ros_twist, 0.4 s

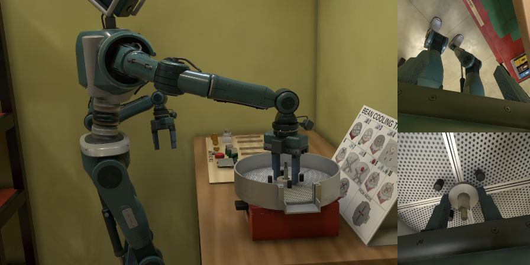R 395 -630 130, 0 -1 -100, 51 -86 1, 46. L 227 156 37, 0 -24 -97, 44 -87 22, 110. Base. Camera -139 -1669 549, 27 93 -24, 96 -28 -5

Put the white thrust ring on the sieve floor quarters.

right_twist: {linear: {x: 0.000, y: 0.000, z: 0.001}, angular: {x: 0.00, y: 0.00, z: 0.00}}
right_gripper: {position: 0.056}
left_twist: {linear: {x: 0.000, y: 0.000, z: 0.000}, angular: {x: 0.00, y: 0.00, z: 0.00}}
left_gripper: {position: 0.110}
cmd_vel: {linear: {x: 0.000, y: 0.000}, angular: {z: 0.000}}
